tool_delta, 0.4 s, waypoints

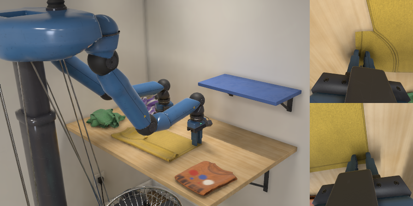R 180 801 1599, 0 100 0, 71 0 71, 24. L 26 801 1852, 1 100 1, -97 1 -24, 16. Base. Camera 815, -1 34 94, 100 4 0

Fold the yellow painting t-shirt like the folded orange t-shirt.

R500495503500500500484 L500506504499501500492 B500500500
